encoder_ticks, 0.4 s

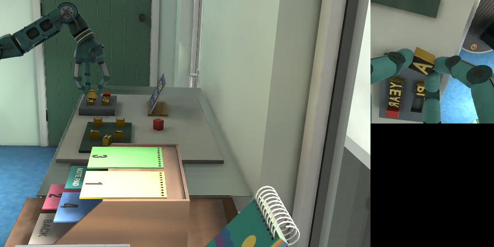R joints -36 4 117 -19 -87 -157, 391 177 115, -2 -4 -100, -99 -12 2, 19, tips 0 -32 153, 9 5 153, -9 5 153. Torso joints 845. Camera 1122 -1120 517, -28 90 -33, 95 31 5
1641,2096,3379,1832,1059,263,19,0,-32,153,9,5,153,-9,5,153,845

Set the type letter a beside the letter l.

1447,2107,3338,1813,1086,321,4,0,-19,149,3,2,151,-3,1,150,845
